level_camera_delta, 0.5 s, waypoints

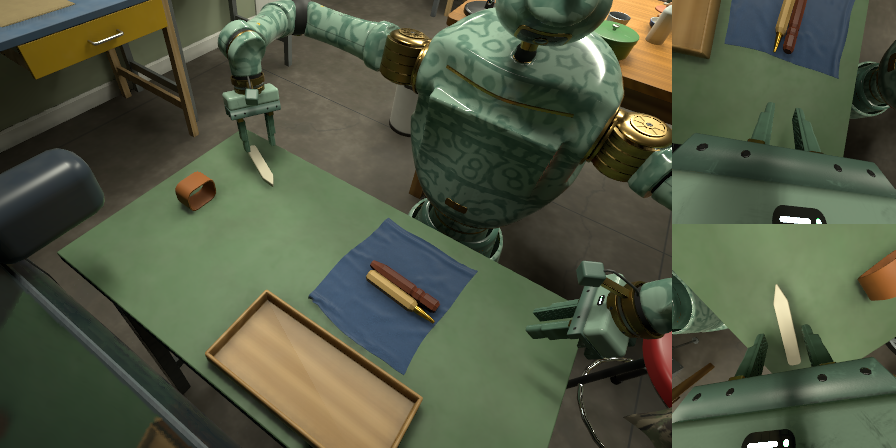R -136 594 736, 12 97 -23, -89 0 -46, 49. L 350 545 280, -41 87 29, 59 0 81, 26. Base. Camera 1505, 5 76 64, 100 -7 0

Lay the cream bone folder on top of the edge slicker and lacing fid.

R499556500500500500500 L500500499 B500500500
